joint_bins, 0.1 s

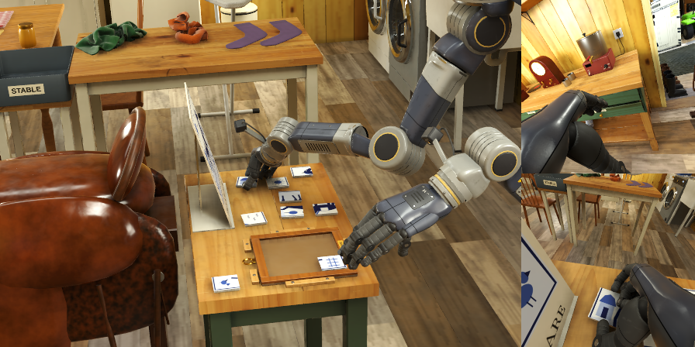R joints 11 36 62 59 -58 -40 80, 438 -643 2, 43 -22 -88, -45 -89 0, 29, tips 16 16 107, 16 78 107, 6 43 73, -10 41 66, -21 40 59. L joints 0 15 -1 120 6 -79 15, 511 150 235, 30 -26 -92, -95 -13 -28, 96, tips 15 12 123, 21 -106 124, 4 -106 125, -13 -107 122, -28 -104 102. Torso joints 688. Base. Camera 1104 1203 931, -33 -85 -42, -93 38 -4

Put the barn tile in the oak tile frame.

128 128 128 128 128 128 128 38 128 128 128 128 128 128 128 128 128 128 128 128 128 128 128 128 128 128 128 128 128 128 255 128 128 128 128 128 128 128 128 128 128 128 128 128 128 128 128 128 128 128
